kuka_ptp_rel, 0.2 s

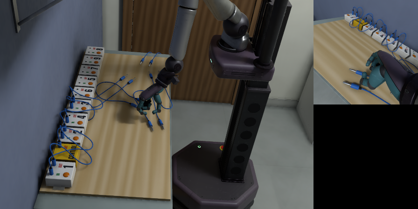R joints -28 47 13 116 16 -25 8, 423 337 60, -9 31 -95, 97 26 0, 11, tips 18 29 107, 17 65 108, 6 44 74, -10 40 66, -21 39 60. Torso joints 789. Base. Camera 455 1613 1111, -4 -79 -61, -100 -1 7

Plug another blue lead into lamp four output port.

PTP_REL {A1 3.11, A2 5.81, A3 2.17, A4 -1.47, A5 -5.32, A6 -3.98, A7 1.73}
GRIP(10.9)
